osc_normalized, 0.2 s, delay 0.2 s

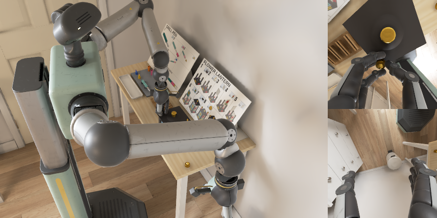R 413 -531 354, 0 0 -100, 0 100 0, 126, tips 0 -75 145, 23 74 147, 0 74 147, -23 74 147. L 397 153 153, 1 1 -100, -44 -90 -1, 19, tips 0 14 144, 23 -2 144, 0 -23 146, -23 4 142. Base. Camera 135 -968 1209, 18 72 -67, 97 -24 0

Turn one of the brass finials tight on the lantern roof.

[0.000, 0.000, 0.000, 0.000, 0.000, 0.000, -1.00, 0.000, 0.000, 0.000, 0.000, 0.000, 0.000, 0.000, 0.000, 0.000, 0.000, 0.000, 0.000, 0.000, 0.000, 0.000, 0.000, 0.000, 0.000, 0.33, 0.000, 0.034, 0.004, 0.000, -0.065, 0.007, 0.000, -0.022, 0.006, 0.000, -0.083, 0.003, 0.000, 0.000, 0.000]
